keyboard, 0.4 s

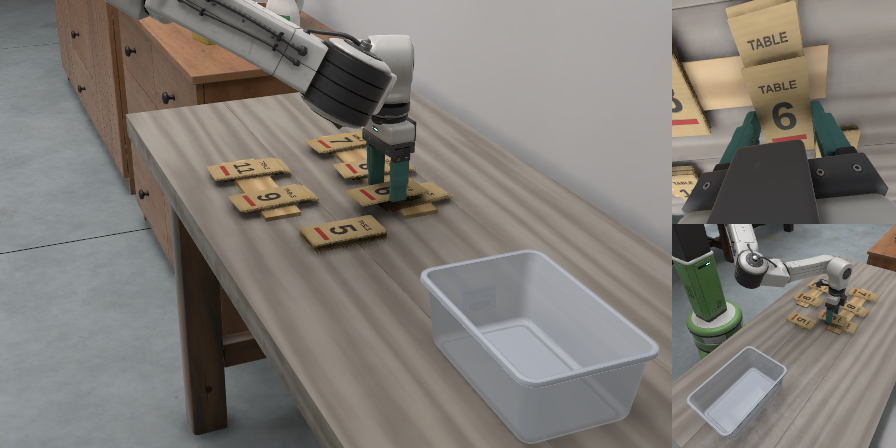R 89 657 1499, 0 100 0, 45 0 -89, 65. Base. Camera 1498, 0 44 90, 100 0 0

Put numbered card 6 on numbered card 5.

> a73 r1 s36 e2 x3
